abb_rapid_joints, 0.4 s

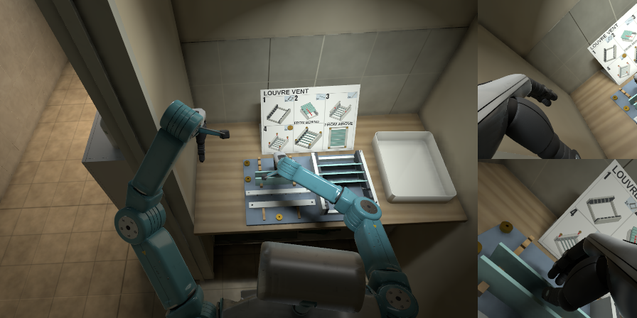R joints 84 11 -72 68 34 -74 59, 684 -52 83, 7 0 -100, 100 -4 7, 14, tips 15 32 124, 21 61 126, 4 61 125. L joints 137 28 -62 69 79 -115 39, 515 207 530, 0 0 -100, -100 0 0, 96, tips 15 12 123, 21 -106 124, 4 -106 125. Torso joints 233. Base. Camera -37 119 1216, 57 -1 -82, -7 -100 -4
T_ROB_R: MoveAbsJ [83.5,10.8,-72.0,68.3,34.0,-73.5,58.9], vmax, fine, tool0;
T_ROB_R: g_MoveTo 14.3;
T_ROB_R: Set_thumb [15.5,32.2,123.9];
T_ROB_R: Set_index [20.6,61.4,125.6];
T_ROB_R: Set_middle [4.2,61.5,125.3];
T_ROB_L: MoveAbsJ [136.8,28.0,-61.9,69.5,78.6,-115.2,38.7], vmax, fine, tool0;
T_ROB_L: g_MoveTo 96.0;
T_ROB_L: Set_thumb [15.2,12.0,123.1];
T_ROB_L: Set_index [21.2,-105.6,124.2];
T_ROB_L: Set_middle [4.1,-106.2,125.3];
Set_torso [233.4];
Set_base [0.0,0.0,0.0];

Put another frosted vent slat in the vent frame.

T_ROB_R: MoveAbsJ [82.1,10.6,-72.4,67.6,32.8,-72.1,59.4], vmax, fine, tool0;
T_ROB_R: g_MoveTo 14.2;
T_ROB_R: Set_index [20.5,61.7,125.7];
Set_base [0.0,-0.1,0.0];
